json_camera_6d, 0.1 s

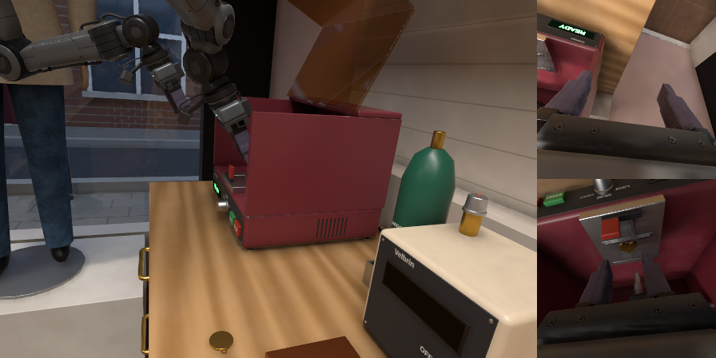R -45 -55 734, 37 83 41, -31 -31 90, 43. L -229 -183 881, 35 81 47, -44 -30 84, 94. Base. Camera 1220, 9 -95 -30
{"right": {"position": [-0.045, -0.055, 0.734], "rotation": [-0.875, 0.462, -0.147, -0.313, -0.308, 0.898], "gripper": 0.043}, "left": {"position": [-0.229, -0.183, 0.881], "rotation": [-0.827, 0.500, -0.257, -0.444, -0.300, 0.844], "gripper": 0.094}, "base": [0.000, 0.000, 0.000]}

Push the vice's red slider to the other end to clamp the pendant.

{"right": {"position": [-0.056, -0.056, 0.729], "rotation": [-0.878, 0.454, -0.148, -0.313, -0.311, 0.897], "gripper": 0.003}, "left": {"position": [-0.229, -0.182, 0.881], "rotation": [-0.827, 0.500, -0.257, -0.444, -0.300, 0.844], "gripper": 0.094}, "base": [0.000, 0.000, 0.000]}
